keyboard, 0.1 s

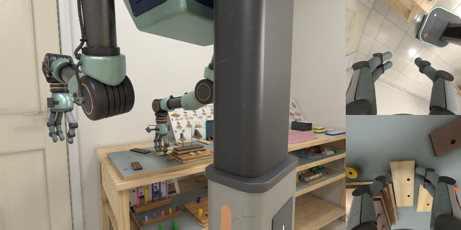R -60 289 1020, 0 100 0, -47 0 88, 52, tips 0 -35 146, 12 34 146, -12 34 147. L -360 136 655, 0 100 0, 86 0 -51, 48, tips 0 33 146, 12 -32 146, -12 -32 146. Base. Camera 326, 0 10 99, 100 2 0

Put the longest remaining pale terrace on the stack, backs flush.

R> x11 thumb 0 2 0 index 0 -1 0 middle 0 -2 0
